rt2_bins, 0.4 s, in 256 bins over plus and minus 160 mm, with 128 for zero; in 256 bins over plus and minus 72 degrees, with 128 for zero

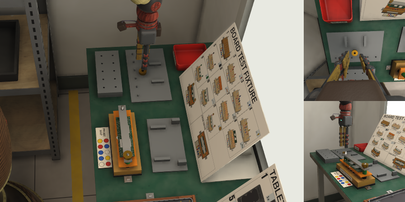R 703 -74 75, -1 0 -100, -50 -86 1, 36. Camera -51 -949 1386, 41 44 -80, 79 -61 7

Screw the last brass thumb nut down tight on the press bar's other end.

0 128 127 127 128 128 128 185
